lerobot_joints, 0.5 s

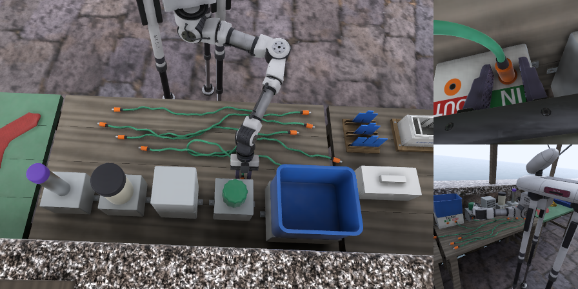R joints -60 90 102 102 -71 -51 -32, 843 59 855, 48 -13 -86, 29 96 1, 34. Torso joints 650. Base. Camera 1189 -168 2139, -38 12 -92, 26 97 2
{"j1.pos": -60.3, "j2.pos": 90.4, "j3.pos": 102.3, "j4.pos": 101.8, "j5.pos": -71.4, "j6.pos": -51.5, "j7.pos": -31.9, "grip.pos": 31, "t1.pos": 649.9, "forward.pos": 0.0, "left.pos": 0.0, "turn_left.pos": 0.0}

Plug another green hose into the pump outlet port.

{"j1.pos": -67.6, "j2.pos": 95.3, "j3.pos": 98.8, "j4.pos": 108.1, "j5.pos": -74.7, "j6.pos": -54.4, "j7.pos": -35.2, "grip.pos": 31, "t1.pos": 647.0, "forward.pos": 0.0, "left.pos": 0.0, "turn_left.pos": 0.0}
